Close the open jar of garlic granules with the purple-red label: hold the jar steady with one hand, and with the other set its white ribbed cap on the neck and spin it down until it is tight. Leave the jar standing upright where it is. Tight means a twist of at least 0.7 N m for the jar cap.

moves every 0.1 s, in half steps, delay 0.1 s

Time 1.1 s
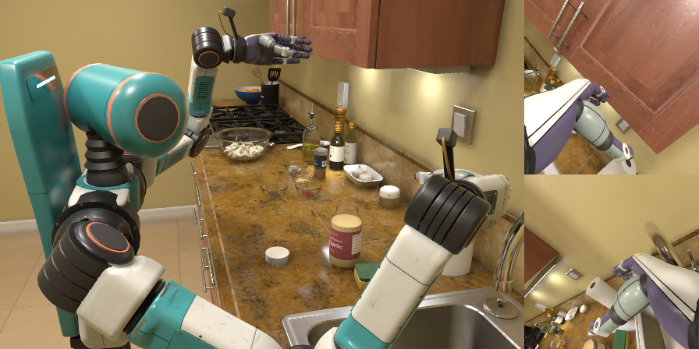C519 R576562416495518598599510503093t515490622i521603619m504605623r487605619l472601598e513623371 L522519527591516463461509408093t515510622i521397619m504395623r487394619l472398598e446581563

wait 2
Li501500500r500508502l500502501
Li502500500m501500500r500536501l501519507
Li502500500m502500500r501558485l504543503
Lr503561465l509560482
Lr504539462l509549468
Lr503517472l507526470
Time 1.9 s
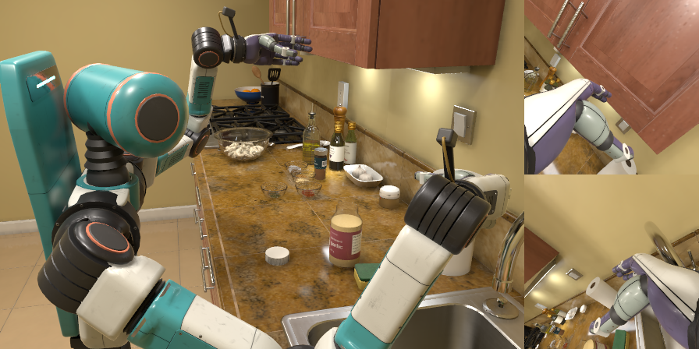C519 R576561416495518598599510503093t515490622i521603619m504605623r487605619l472601598e513623371 L522519527591516463461509408093t515510622i523397619m506395623r488452608l475441602e446581563

Lr501504487l503508483
Lr500501495
L499504499503504500500t500496500i500503501m500504500r500500497
L496510496508508500500t500495500i500504501m500505500l501500499
L493520493517514501500t500495500m500505500
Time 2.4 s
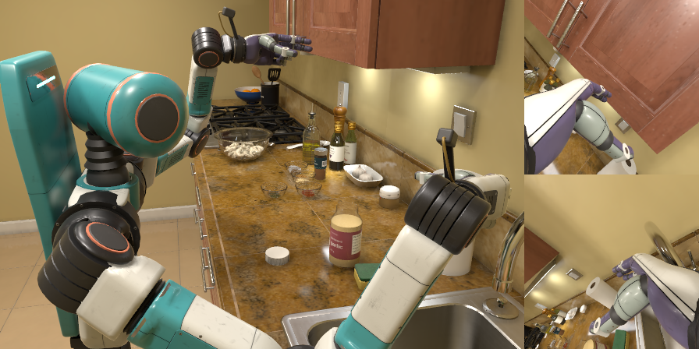C519 R576562416495518598599510503093t515490622i521603619m504605623r487605619l472601598e513623371 L522519526591516462460510409093t515509622i523397619m506396623r491468580l481468571e445582563

R497498500 L489530488524518503500
L488538487528522502500
L490540485528524502500t500499500i500502501m500501500
L490542485528524502500i500501501
L490544482527524503500
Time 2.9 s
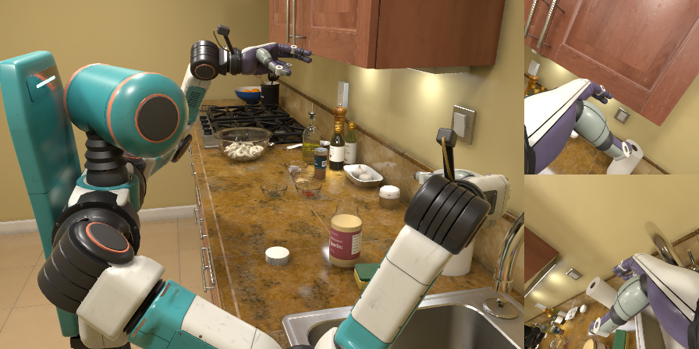C519 R576561417495518598599510503093t515490622i521603619m504605623r487605619l472601598e513623371 L520528523583527452445528421088t515504622i523401620m506401623r491468579l482468571e431586566

L488548481527524503500
L488550481528524502500
L490552482528524502500
L490554482525522501500
L488554481527522503500
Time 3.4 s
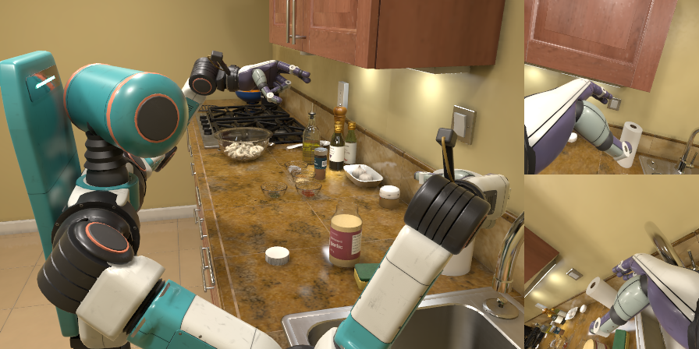C519 R576562416495518598599510503093t515490622i521603619m504605623r487605619l472601598e513623371 L517542518571542443429545445087t515504622i523402621m506401623r491468579l482468571e421595565

L490556480528524502500
L490558480528524502500
L491560481528524502500
L488558481530524503500
L488560481528524504500
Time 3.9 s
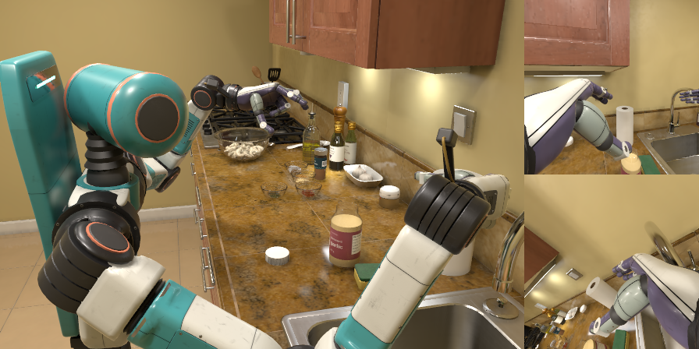C519 R576562417495518598599510503093t515490622i521603619m504605623r487605619l472601598e513623371 L514558513558558443420554475087t515504622i523402621m506401623r491468579l482468571e423609562

L490560480527522503500
L490562480528522502500
L490560482528524502500
L490560482528524502500
L491562481527524503500
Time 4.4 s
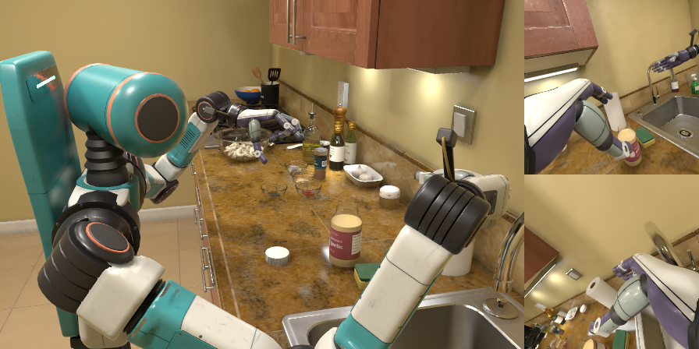C519 R576561416495518598599510503093t515490622i521603619m504605623r487605619l472601598e513623371 L510576507544574449417555507087t515504622i523402621m506401623r491468579l482468571e421616559

L491562481527524503500
L491560484528522502500
L491558484528522502500
L491558484528524502500
L492560485530524503500
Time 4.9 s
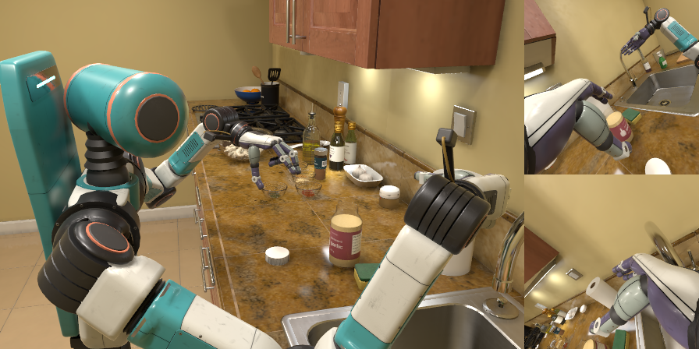C519 R576561417495518598599510503093t515490622i521603619m504605623r487605619l472601598e513623371 L508593503533586462421547539087t515504622i523402621m506401623r491468579l482468571e419619558

L494558487528522502500
L494556487527522503500
L494554487527522503500
L495552488528524502500
L496550490528524502500
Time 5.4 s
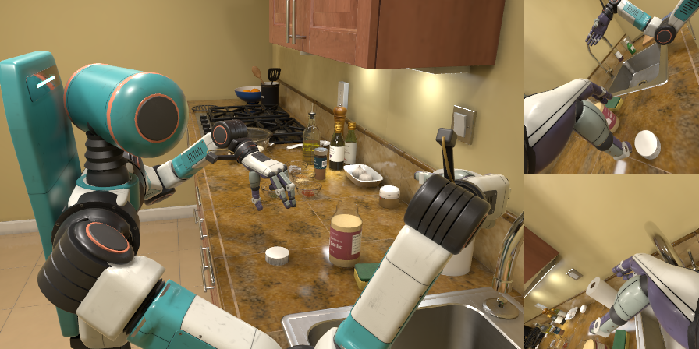C519 R576561416495518598599510503093t515490622i521603619m504605623r487605619l472601598e512623371 L506609500524595480431532565087t515504622i523402621m506401623r491468579l482468571e419617559

L496550493528522502500
L496544493525520501500
L498538494523518501500
L499528496517514501500
L500516497511510501500
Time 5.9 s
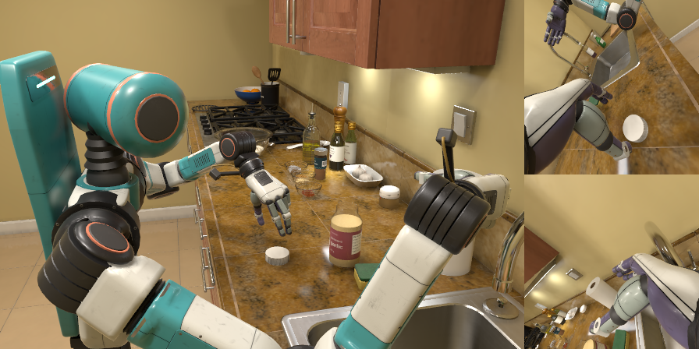C519 R576561416495518598599510503093t515490622i521603619m504605623r487605619l472601598e512623371 L505622499521598500446512584087t515504622i523402621m506401623r491468579l482468571e424614560

L500508500506506500500
hold
hold
hold
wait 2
R500498503
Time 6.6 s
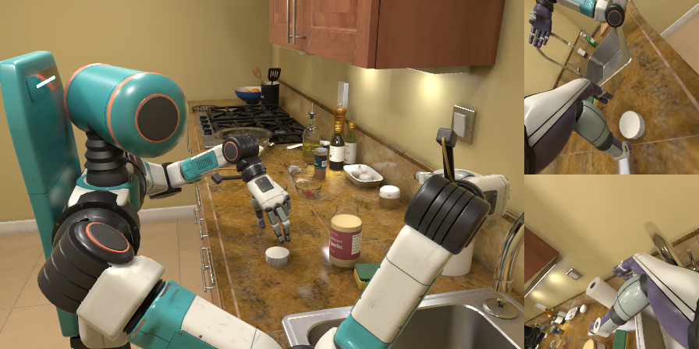C519 R576561416495518598599510503093t515490622i521603619m504605623r487605619l472601598e512623371 L505625499520598504451507587087t515504622i523402621m506401623r491468579l482468571e425614560

R504498510499504501500
R509498519499506501500e502496496
R511496528497510503500e502494490
R509496537497512503500e502492490
R513498545497514503500e502490490
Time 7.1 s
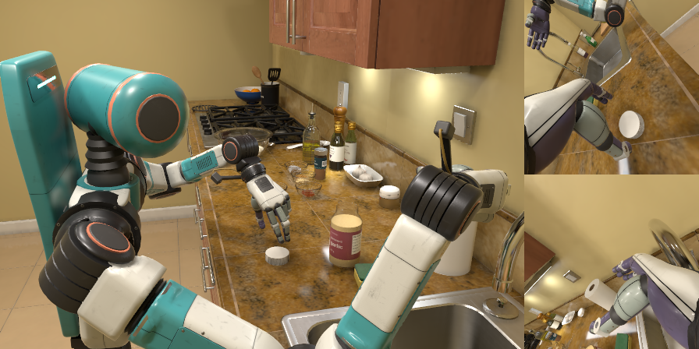C519 R579561422500520598599511497093t515490622i521603619m504605623r487605619l472602598e513622370 L505625499520598504450507586087t515504622i523402621m506401623r491468579l482468571e425614560

R520504552496518501500e503490489
R519506558496518498500e505488488 L501500499
R513508563497518497500e504486486
R507514568499516496500e502486485
R503520572500514492500e502486485 L497498500
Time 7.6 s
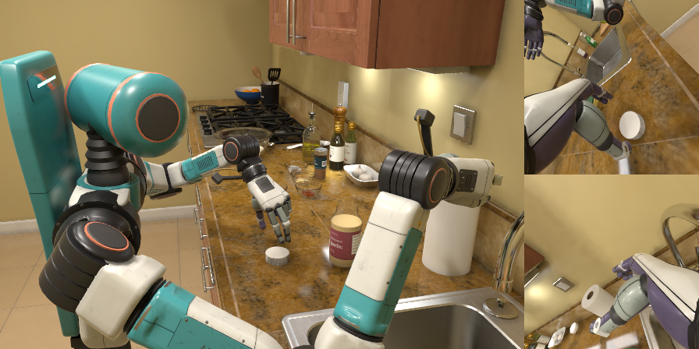C519 R584563437516523596598511481093t515490622i521603619m504605623r487605619l472602598e514618367 L505625498520598504451507587087t515504622i523402621m506401623r491468579l482468571e425614559

R501530579501512489500e504486486
R494538580499508487500e504486483
R481544578499502487500e502486482
R475552574502496487500e501486480
R466564570502492490500e498488480
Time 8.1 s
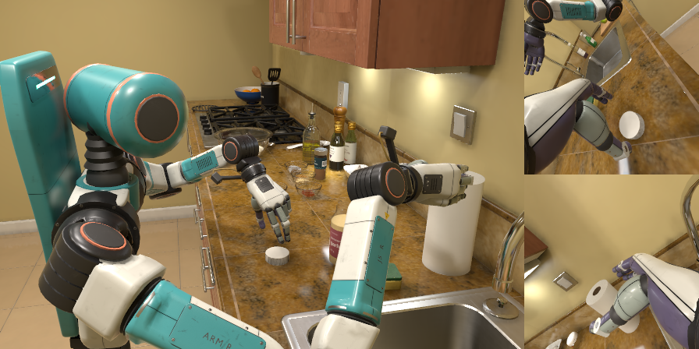C519 R582573459525521595597500475093t515490622i521603619m504605623r487605619l472602598e515614363 L505625499520598504450507587087t515504622i523402621m506401623r491468579l482468571e425614559

R458574564500488492500e497488479
R451578557500484492500e497488479
R449584548500482497500e497490479
R448586538499480501500e497490479
R446584529497478503500e497490479
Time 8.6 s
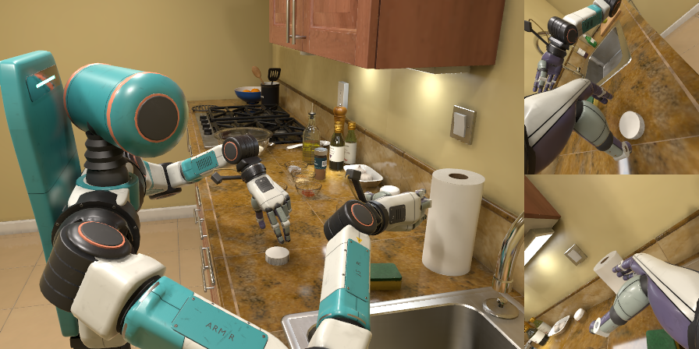C519 R569594475513519597599494488093t515490622i521603619m504605623r487605619l472602598e514611357 L505625499520598504450507587087t515504622i523402621m506401623r491468579l482468571e425614559

R446580521497480503500e497490481
R450572513497482505500e497490484
R456562507497484505500e498492486
R463552504497486505500e498494489
R473540503497490505500e498494491
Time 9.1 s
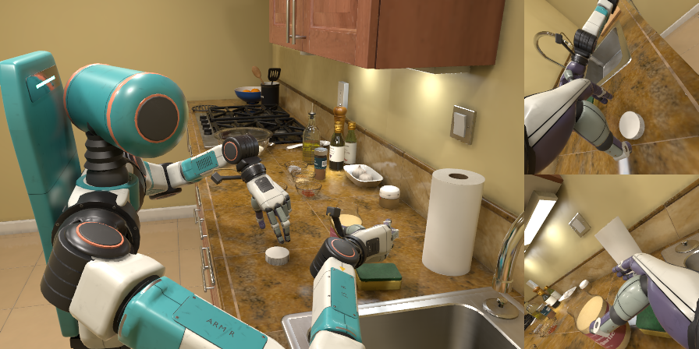C519 R555614479496521598600498505093t515490622i521603619m504605623r487605619l472602598e513610353 L505625498520598504451507587087t515504622i523402621m506401623r491468579l482468571e425614559

R483522499498494504500e499494496
R492510500
hold
hold
hold
hold
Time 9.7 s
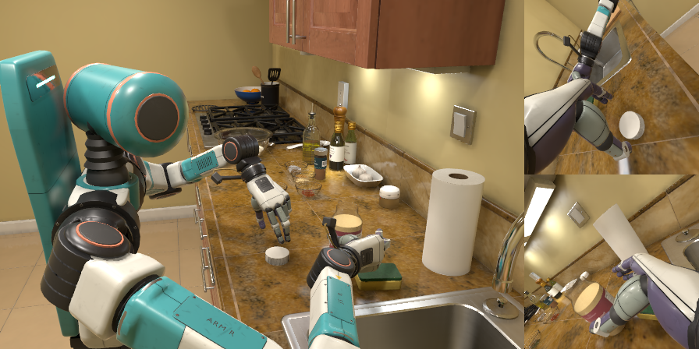C519 R552619479492522597600500509093t515490622i521603619m504605623r487605619l472602598e513609352 L505625498520598504451507587087t515504622i523402621m506401623r491468579l482468571e425614559

L505512503499500511500t500498500i500502501m500502500
L512528505496500522500t500495500i500505501m500505500
L515540505494500527500
L511546503497500524500t500496500i500501500m500502500r500501499
L505544503498500515500i501501500m501502500
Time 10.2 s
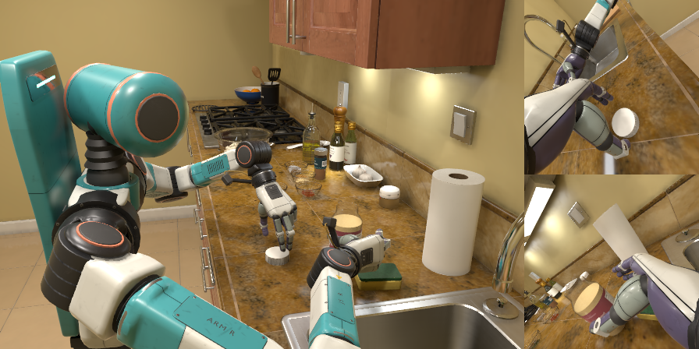C519 R552619479492522597600500509093t515490622i521603619m504605623r487605619l472602598e513609352 L507632499505600501450502587078t515499622i523406622m506405623r491468579l482468571e430616558

L503540500
L500530500
L500518500
hold
hold
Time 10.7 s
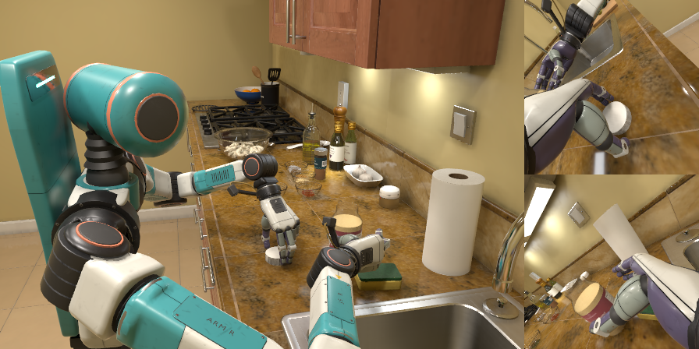C519 R552619479492522597600500509093t515490622i521603619m504605623r487605619l472602598e513609352 L508640500500600500450500587076t515498622i524407622m507407623r491469578l482468571e430620556

Lt500499500i500509501m500502500
Lt500496500i500513501m500505500
Lt500492500m500508500
Lt500490500i500508500m500510500
Lt500490500i500505500m500511500
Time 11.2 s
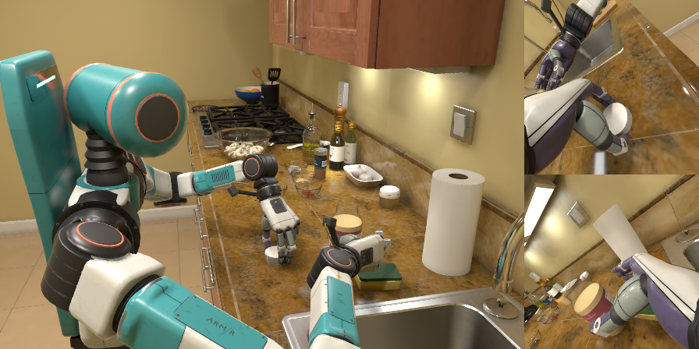C519 R552619479492522597600500509093t515490622i521603619m504605623r487605619l472602598e513609352 L508640500500600500450500587061t515492622i524419623m507413623r491469578l482468571e430620556

Lt500494500i500502500m500505500
Lt500506500m500505500
Lt501489499i499509500m499507499r500500498l501500499
Lt502472494i498517498m499514496r500501496l501501496
Lt503458488i498521497m499517495l502501496
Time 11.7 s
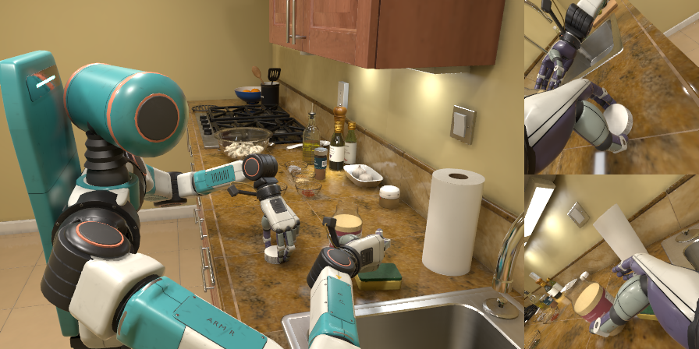C519 R552619479492522597600500509093t515490622i521603619m504605623r487605619l472602598e513609352 L508640500500600500450500587053t515491622i524422623m506422623r491469578l482468570e430620556

Lm500517495r500501496l502501496
Lt503459487i498524496m500520495r500501496l502500496
Lt503462489i497524496m500520495r500501496l501501496
Lt502466490i497523496m500519495r500501496l501501496
Lt502470492i497519497m500516496r500501496l500501496
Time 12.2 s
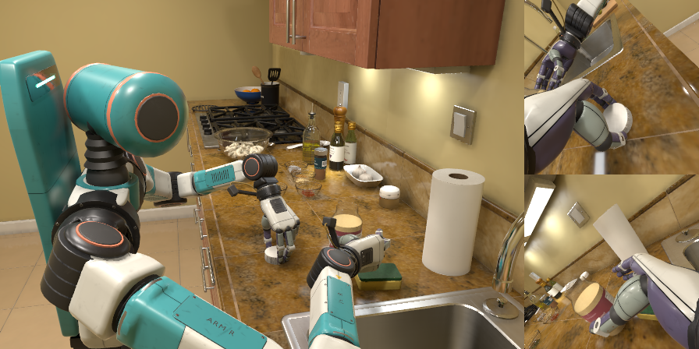C519 R552619479492522597600500509093t515490622i521603619m504605623r487605619l472602598e513609352 L508640500500600500450500587051t515488623i525422623m506421623r492470572l484469563e430620556

L499496501t501476494i498516498m500513497r500501496
L500478500t501479495i498514498m500511497r500501496l500500498
L501456499500498500500t501481496i498513499m500510498r500501496l501499498
L504442499500490500500t501482497r500500496
L506438500500480500500t501481496i498515498l500499499
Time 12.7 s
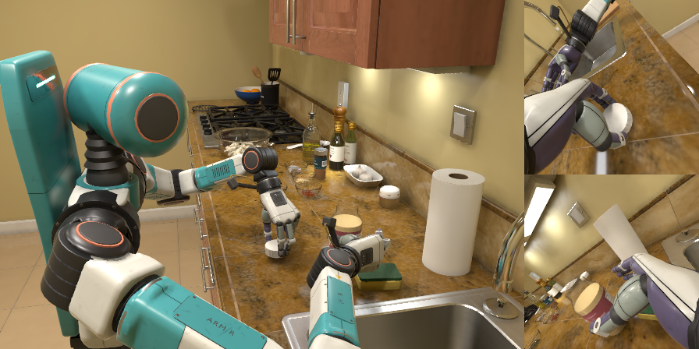C519 R552619479492522597600500509093t515490622i521603619m504605623r487605619l472602598e513609352 L508634499500600500449500586052t515488623i524421623m507420623r492472567l484470558e432618557

L506446500500472500500t501477495i498516498m500513497r500500497
R498500504 L506456498500466500500t502472493i498518497m499515496r500500497e513490502
R496504525e503518521 L507462499500462500500t501474494i498517498m499514497
R494508548499498499500e507528544 L510464499500462500500t501475494
R492512560 L510466499500462500500m500513497r500499498
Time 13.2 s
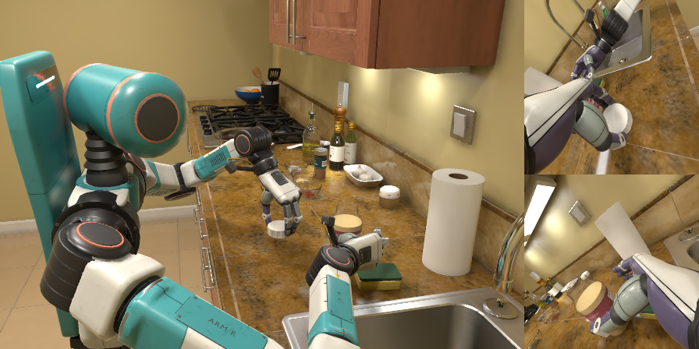C519 R551620483491522597600500509093t515490622i521603619m504605623r487605619l472602598e513611354 L510621499500600500425500567052t515488623i524422623m506421623r492472565l483469557e436614558

R492512560 L510466499500464500500
R491512559 L511466498500464500500t501476495i499516498
R494512556t500502500i500499501m500498500r500498500l500499501 L514468498500462500500
R498508542t500505500i500496501m500495500r500495500l500497502e505508541 L514470498500462500500m500512497
R497504524t500508500i500492502m500492500r500492500l500494503e504500526 L514472498500464500500t501477495
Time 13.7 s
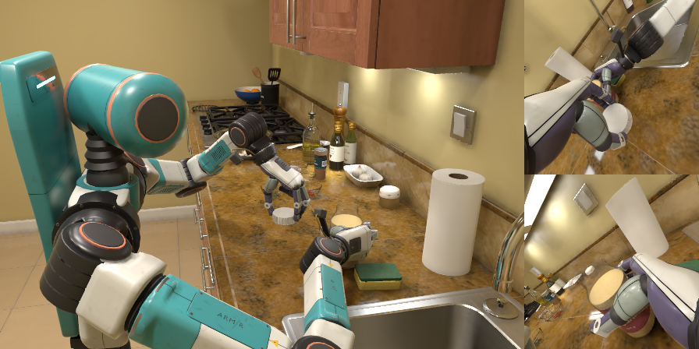C519 R550623499491523597600500510093t515491622i521603619m504604623r488604620l472601599e515618369 L514612499500600500407500536052t515488623i524422623m506421623r492471564l483469557e444611557

R498502510t500510500i500491503m500490500r500490500l500493504 L516472497500464500500
Rt500511500m500489500r500489500l501492504 L516474497500464500500e540478491
Rt500511500i500494501m500489500r500489500l501493503 L517476498501462499500e533460500
R497498500t500511500i500504499m500489500r500489500l501493503 L518478500501462499500e530450503
Rt500497500m500489500r500489500l500492503 L520478498500462500500e530448503
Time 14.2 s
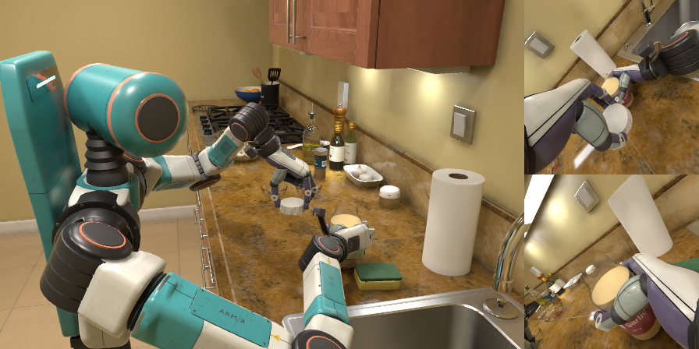C519 R550624501491523597600500510070t515505622i521593622m504589623r488588620l472590604e515618373 L518605499500600500400500502052t515488623i524422623m506421623r492471564l483469557e454605556

Rt500503500i500488502m500500499r500496500l500497501 L521480497500464500500e531450499
Rt501520498i499477502m500499499r500497500 L521482497500464500500e533452492
Rt502538493i499471501m500496499r500495499l500498501 L523484498500462500500e533450489
Rt503540492i499476500m500492499r500493499l500497501 L524486497500462500500e532450490
Rr500495499l500496501 L524488497501464499500e534450484
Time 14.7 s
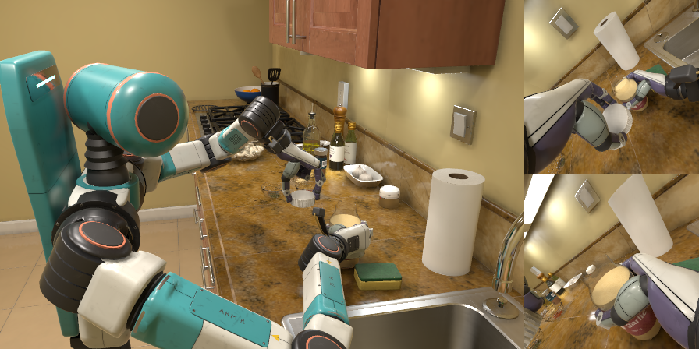C519 R550624501491523597600499510060t515509621i521587623m504581622r488581619l472586605e515618373 L524601498499600500406499467052t515488623i524422623m506421623r492471564l483469557e463591555

Rm500497500r500497500 L527490497501464499500e532452482
Rt502536492m500498500 L527490497499464499500e529454482
L527492497499462499500e528452480
Ri500477500r500494500l500498501 L529494496500462500500e531452475
L531496496500464500500e530456473
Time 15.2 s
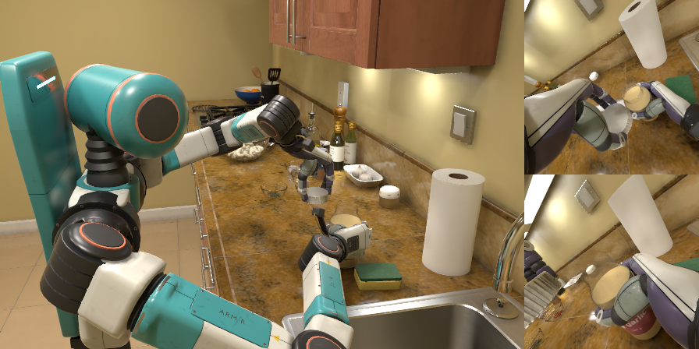C519 R550624501491523597600499510059t516510622i521589622m504580622r487582619l472586605e516618373 L532599498500600499423500436052t515488623i524422623m506421623r492471564l483469557e471578550

L531498496500464500500e529456472
Rt500535492l500495501e500500500 L533498498501462499500e527452468
L534500496501462499500e528452465
L537502496500464500500e529458461
Rm500497499l500499500 L539504495500468500500t502477495i498516498e528468462
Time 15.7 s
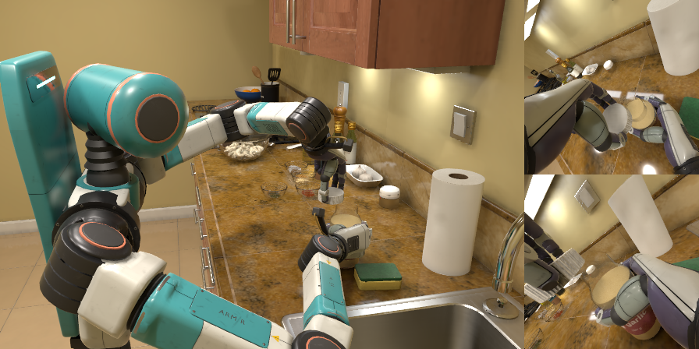C519 R550624501491523597600499510059t516510622i521589622m504580622r487582619l472586605e515618373 L541599497500600500450500413052t515488623i524422623m506421623r492471564l483469557e479566541

Rl500501500 L536506495500480500500e520472469
L531506496e511478479
L518502500e506484486
Rt500535492r501492499l500496501
hold
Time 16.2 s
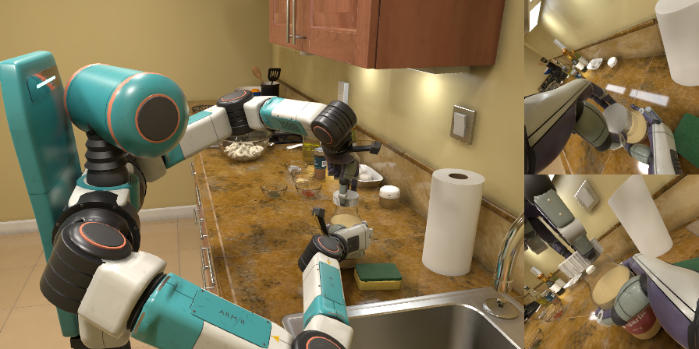C519 R550624501491523597600500510059t515510622i521589622m504580622r487582620l472588605e515618373 L549600496500600500461500408052t515488623i524422623m506421623r492471564l483469557e484559534

hold
Rr500494500l500498501
hold
hold
Rr501492499l501495501 L499498499
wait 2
Rr500494500l500499500
L500502497
L503508497e502494496
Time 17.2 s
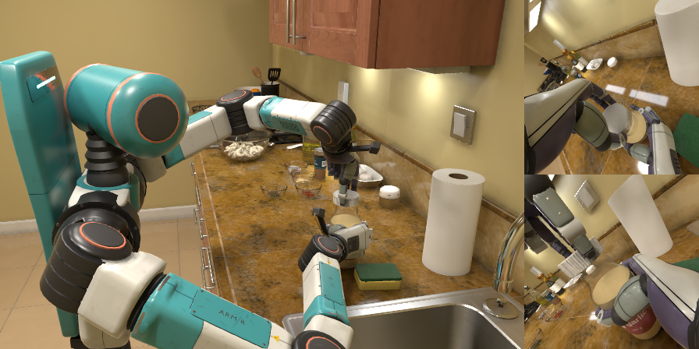C519 R550624501491523597600499510059t515510622i521589622m504580622r488582619l472587605e515618373 L549600496500600500461500408052t515488623i524422623m506421623r492471564l483469557e484558534

R499498499i500477500r500492500l500501500 L503510497e499492499
L499508499e499492499
L499510499e497492500
Rl500496501 L500510500e499488496
Rl500494502 L500510500e499488496
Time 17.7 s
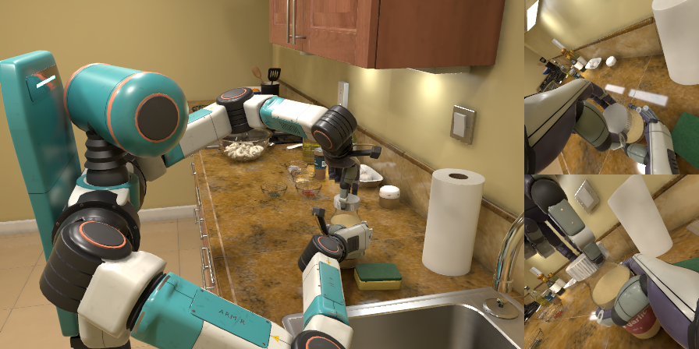C519 R550624501491523597600500510059t515510622i521589622m504580622r487583620l472589604e515618372 L550603496500600500461500408052t515488623i524422623m506421623r492471564l483469557e484557533

L497510500e497492500
Rl500497501 L497510500e497492500
Ri500478500l501495501 L499510501e499488496
L499510499e500490494
L499510499e499494499
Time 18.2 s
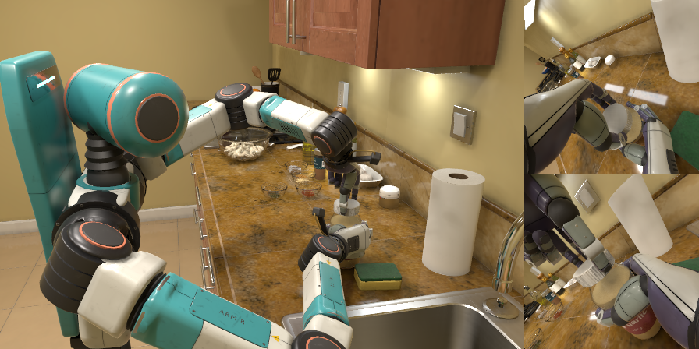C519 R550624501491523597600499510059t515510622i521588622m504580622r487582620l472587605e515618372 L550606496500600500461500408052t515488623i524422623m506421623r492471564l483469557e483554533

Rl500498501 L497512500e499494499
L499516501e503502497
R500500500 L500498500t502476494i497517497m501513497e501506501
Rl500495501 Le501506501
hold
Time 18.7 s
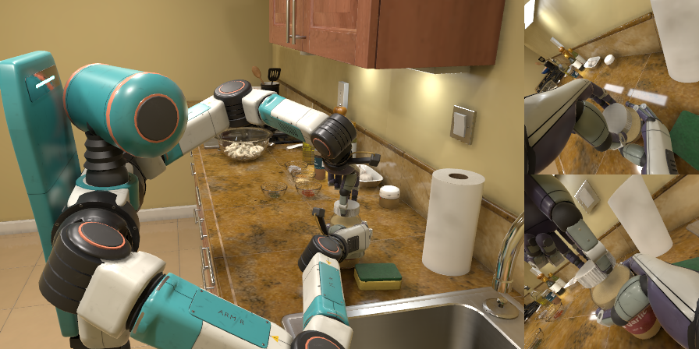C519 R549624501491523597600500510059t515510622i521588622m504580622r487582620l472588605e515618373 L550606496500600500461500408052t515488623i524421623m506421623r492471564l483469557e483553533

hold
Rl500499500
hold
L499500499500508500500t503466491i498522497m500518496
Rl500501500 L499500499500532500500t504460486i498526495m499521494
L497500500500560500500t504459486
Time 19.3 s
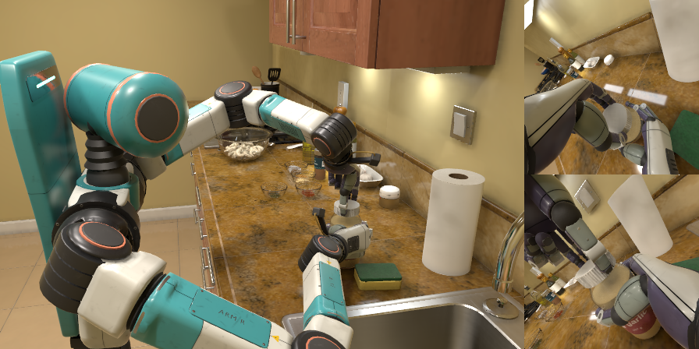C519 R550624501491523597600500510059t515510622i521588622m504580622r487582620l472587605e515618373 L550606496500600500459499409052t515488623i523421623m507421623r492471564l483469557e483553533

L499502501500580500500m499521494e449508557
Rl500496501 L500502500500592500500t503460486i497527495
L500502500499596499500t502461486i497526495m500521494
L499502501499596499500t501463487i497525495m500520494e442530555
L499502501500596500500t501464489i498524496m501519495
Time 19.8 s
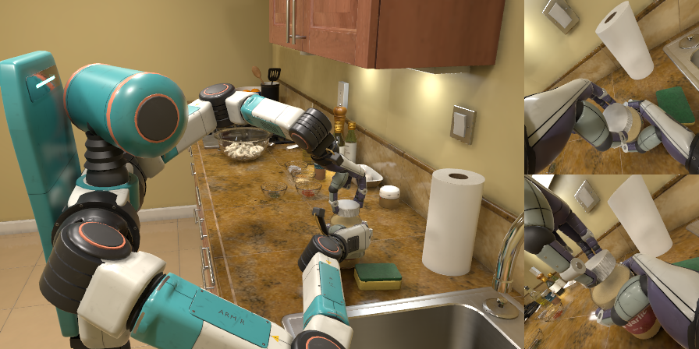C519 R550624501491523597600500509059t515510622i521588622m504580622r487582620l472587605e515618373 L550606496499600500408499460051t517487623i524421623m506421623r492471564l483469557e470557547

L499502501500596500500t500466489m500518495
Rl500499501 L499502501497592500500t500467490i498523496
L499502501497588500500t499469491i497522497m500517496
L501502501499588501500t499471492m500516496
Rt499534492i500479500l500494502 L501502501500588500500i498521497
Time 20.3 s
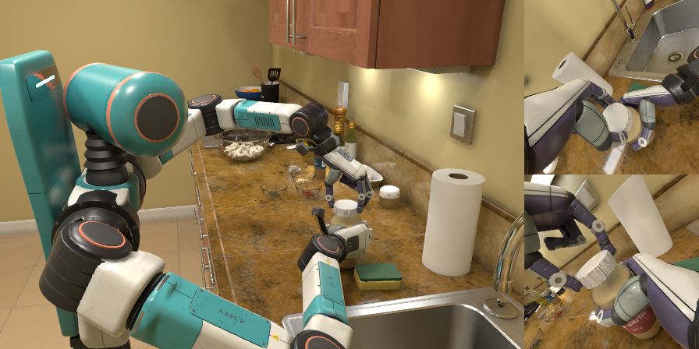C519 R549624501491523597600499509059t515510622i521588622m504580622r487582620l472588605e515618373 L549606496500600500410499544051t516487623i524421623m506421623r492471564l483469557e462565554

L500502503500592500500
L500502503499596501500t500466489i498524496m500519495
Rr501492499l501494502 L501502501499596501500t500463487i497526495m500521494
L501502501499594501500t500461487i497527495m500522494
L500502500499584501500t500461486
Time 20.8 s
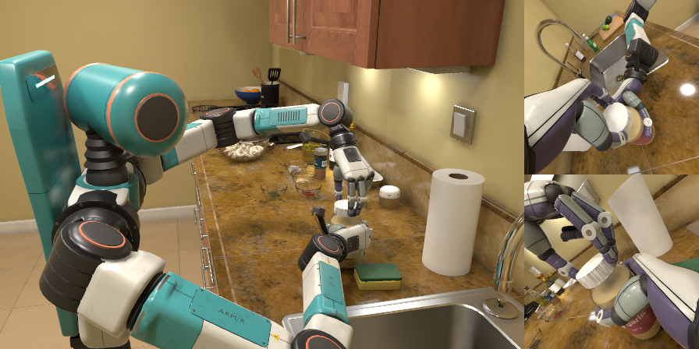C519 R550624501491523597600499509059t516510622i521588622m504580622r488582620l472587605e515618373 L550607496500600500475500597051t516487623i524421623m507421623r492471564l483469557e473573548

Rt498535492r500494500 L500502500500570500500t500462487e551492449
L500502500501542501500i497526495m499521494
Lt501464488
Rr500492499l501494501 L500502503
Lt501466489i497525495m500520494
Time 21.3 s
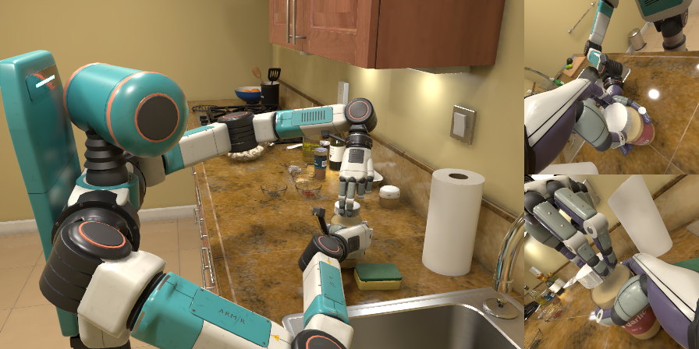C519 R550624501491523597600500509059t516510622i521588622m504580622r488582620l472587605e515618373 L550607496500600500525500597051t515487623i524421623m507420623r492471564l483469557e484572538

L500500500500500500500i497524496
Rt497535492r500494500l500498501
Rl500499500 Lm499519495
hold
Rt498534492r501491500l501494502 Lt500469492i498522497m499518496
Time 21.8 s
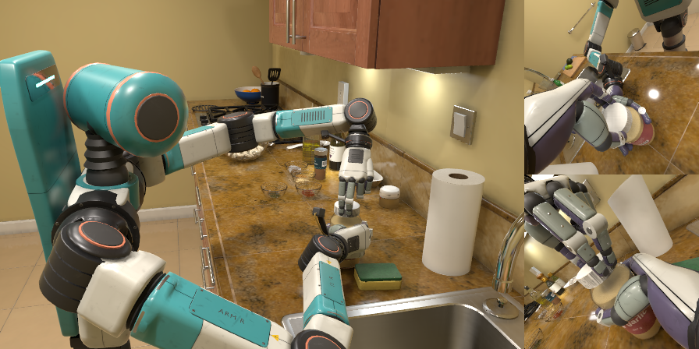C519 R550624501491523597600500510059t515510622i521588622m504580622r487583619l472588605e515618373 L549607496500600500526500597051t515487623i524421623m506420623r492471564l483469557e483572538

Lt500486497i499510499m500508498r500500499
Lt500501500i500499500m501500500r500500499l500500499
Lm501499500r499500500l499500500
Lt500501500r499500500l500500501
Lt499501500i499500500m500500499r500500501l500500501
Lt499502500i500499500m500499500r501500500l501500500
Lt499504500i500497500m500496500
Lt500502500m500497500
L500500500500480500500t500502500i499496500m500497500r499500503l500501504
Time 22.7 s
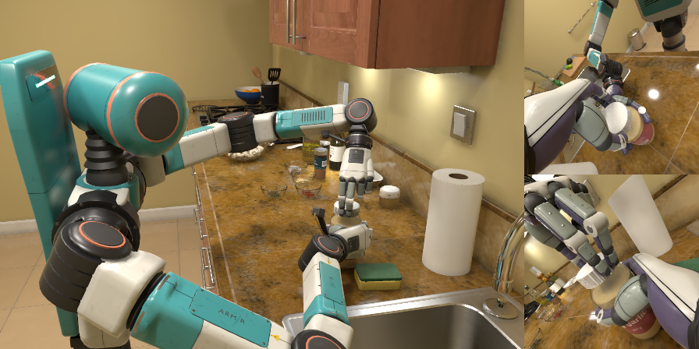C519 R550624501491523597600499510059t515510622i522588622m504580622r488582620l472587605e515618373 L550607496500600500525500597059t515491623i524417623m507416623r493471565l483469556e484572538

L500500500500454500500t500500499i499498500m499499500l500501507
L499500501500428500500t500499500i499500500m499500500r499499509l500500506
L499498501500408500500t500498500i500502500l500500506e430490560
L497498500500402500500t500498500r500499505l500498508
L497498500500402500500r500498505l500498507
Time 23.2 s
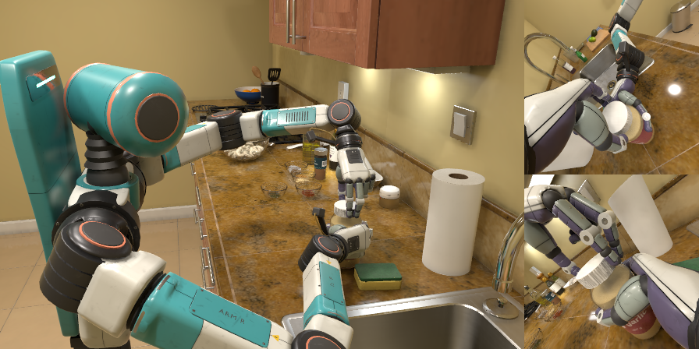C519 R550624501491523597600499510059t515510622i522588622m504580622r488582620l472587605e515618372 L550607496499600501476499597062t515491622i523415623m506414623r492471573l482470563e473572548

Ri499480500r500492499l501493502 L499498499499404499500m500501500r500499503l500498504e450470528
L499498499499408499500r499499502l500499502
L499498499499412499500l500500502
L500500500500412500500
Rt497535492r500494500 L500498500500410500500e518488487
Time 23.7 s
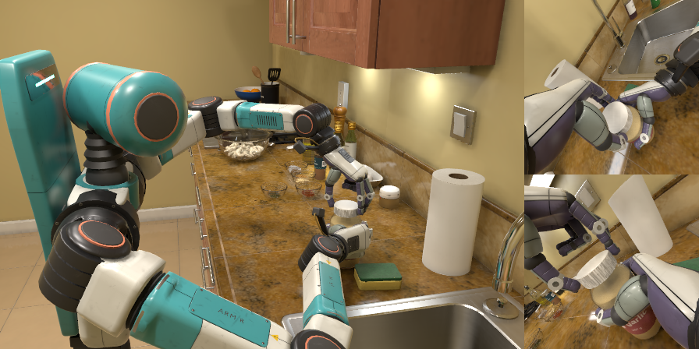C519 R550624501491523597600499510058t515510622i521588622m504580622r488582619l472587605e515618373 L550607496499600500410499543060t515490622i524415623m506415623r491469578l482468569e462565555

L499498499501406499500
L500500497501404499500t500498500m500502500
Rr501492500 L501500499500412500500t500495500i500503500m500505500
L500498500500430500500e542476460
L499498501501460501500t501500500i500503500
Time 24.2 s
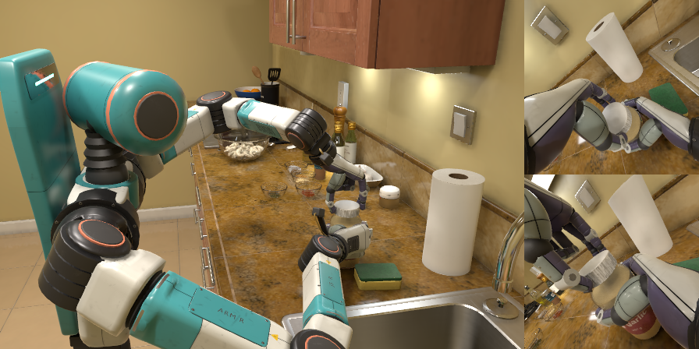C519 R550624501491523597600499510058t515510622i521588622m504580622r488582620l472587605e515618373 L550607496500600499408500461058t515489622i524416623m506417623r491469578l482468570e470561548

L500498500501484501500t502499500i500498500
Lt503485498i499505500m500508498r500501497l501500499
Lt504470493i499513499m500515496r501501496l502501497
Lt505459487i498520498m499521493l502501496
Lm499521494r500501496l502501496
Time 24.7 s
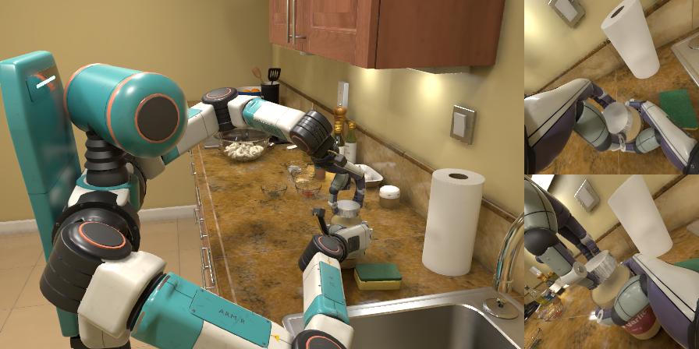C519 R550624501491523597600500510058t515510622i521588622m504580622r488582620l472587605e516618372 L550607496500600499417500445052t514487622i523419623m506420623r491469577l482469569e473558545

Lt505459486i498520497m499523493r500501496l502501496
Lr500501496l501501496
Lr500501496l501501496
Lr500501496
L500498500501504499500r500501496l501500498
